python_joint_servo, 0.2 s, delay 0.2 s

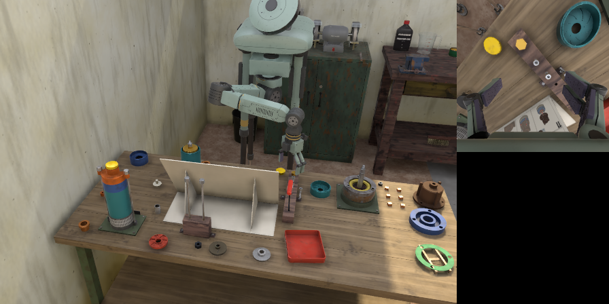R joints 38 108 -88 119 -74 84 -59, 615 160 126, 0 -1 -100, 66 75 0, 108. Torso joints 617. Base. Camera 2136 208 1142, -83 -18 -53, -21 98 0
arm.servo_j([0.669, 1.877, -1.541, 2.072, -1.292, 1.459, -1.027])
arm.gripper.move(0.108)
torso.move(0.617)
base.move(0.000, 0.000, 0.000)

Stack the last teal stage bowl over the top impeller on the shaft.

arm.servo_j([0.405, 1.838, -1.631, 1.944, -1.346, 1.427, -0.968])
